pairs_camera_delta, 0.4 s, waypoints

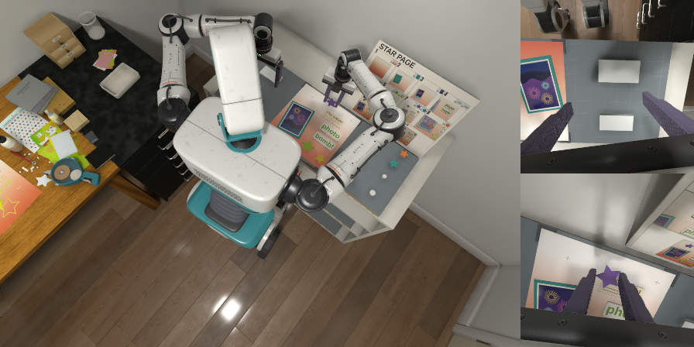R 306 -310 1245, -1 32 95, 88 46 -14, 41. L 7 -397 1186, -1 31 95, -87 -47 14, 128. Base. Camera 1152, 1 -32 -95

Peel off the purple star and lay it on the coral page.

R: position x=-67 y=-44 z=+32 rotation rx=+0.5 ry=+2.5 rz=+7.0 grip=-5 | L: position x=+0 y=+0 z=+0 rotation rx=-0.1 ry=+0.0 rz=+0.0 | base forward=+0 left=+0 turn_left=+0.0
